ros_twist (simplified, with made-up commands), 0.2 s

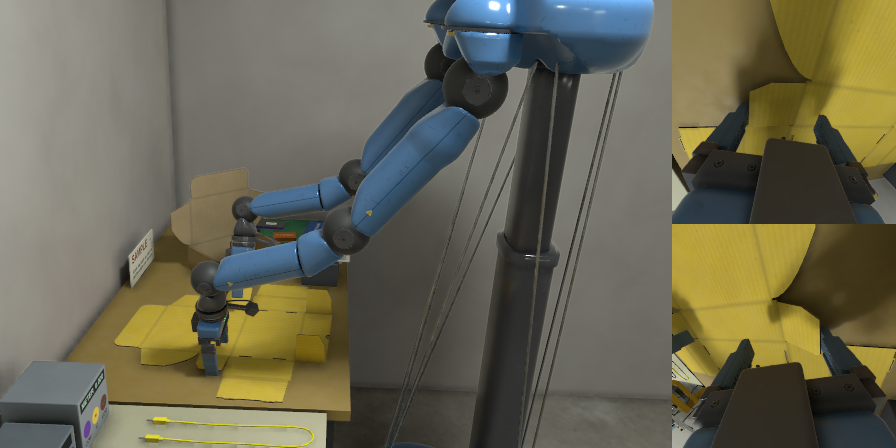R 585 -155 49, 0 31 -95, 1 -95 -31, 94. L 582 125 25, 0 -23 -97, 1 -97 23, 94. Base. Camera 264 1312 798, 4 -94 -34, -100 -6 4

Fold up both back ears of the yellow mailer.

right_twist: {linear: {x: 0.001, y: 0.077, z: 0.122}, angular: {x: 0.44, y: -0.01, z: 0.00}}
right_gripper: {position: 0.054}
left_twist: {linear: {x: 0.000, y: 0.000, z: 0.000}, angular: {x: 0.00, y: 0.00, z: 0.00}}
left_gripper: {position: 0.094}
cmd_vel: {linear: {x: 0.000, y: 0.000}, angular: {z: 0.00}}
